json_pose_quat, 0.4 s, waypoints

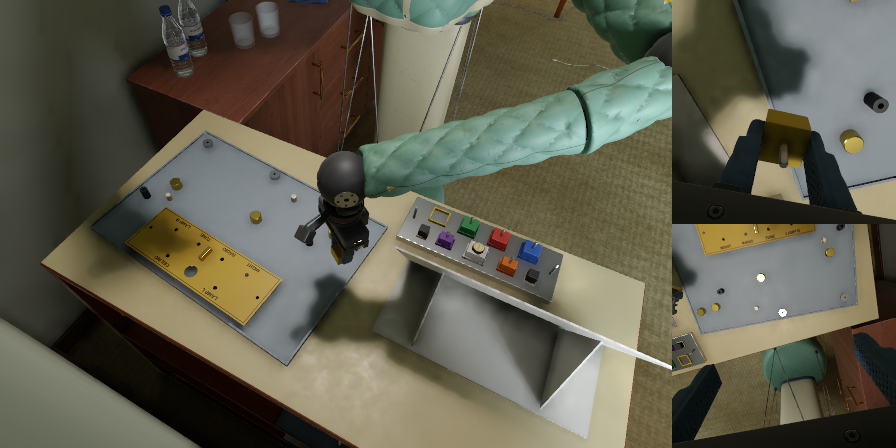R 736 -80 1364, 0 0 -100, 0 -100 0, 110. L 795 236 938, 0 0 -100, -52 -85 0, 33. Camera 1184 457 1660, -49 -30 -82, -53 85 1
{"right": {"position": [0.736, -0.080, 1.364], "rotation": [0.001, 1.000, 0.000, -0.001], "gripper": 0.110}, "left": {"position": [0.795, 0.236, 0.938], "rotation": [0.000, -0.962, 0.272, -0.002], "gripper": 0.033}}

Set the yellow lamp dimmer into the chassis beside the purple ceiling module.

{"right": {"position": [0.736, -0.080, 1.365]}, "left": {"position": [0.647, 0.296, 0.940], "rotation": [0.000, -0.996, 0.084, -0.001], "gripper": 0.023}}
